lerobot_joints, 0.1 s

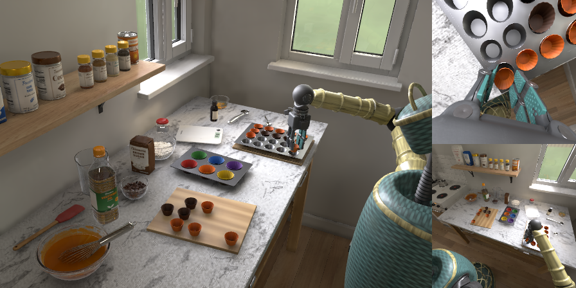R joints 107 72 93 117 103 104 -96, 599 -390 80, 1 0 -100, -60 -80 -1, 35. Torso joints 436. Base. Camera 18 1096 913, 49 -73 -48, -82 -57 4
{"j1.pos": 107.4, "j2.pos": 72.0, "j3.pos": 92.6, "j4.pos": 117.4, "j5.pos": 103.3, "j6.pos": 103.9, "j7.pos": -96.0, "grip.pos": 31, "t1.pos": 436.0, "forward.pos": 0.0, "left.pos": 0.0, "turn_left.pos": 0.0}

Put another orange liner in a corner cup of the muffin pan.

{"j1.pos": 107.2, "j2.pos": 72.1, "j3.pos": 92.5, "j4.pos": 117.4, "j5.pos": 103.1, "j6.pos": 103.6, "j7.pos": -96.0, "grip.pos": 29, "t1.pos": 435.9, "forward.pos": 0.1, "left.pos": 0.0, "turn_left.pos": 0.0}
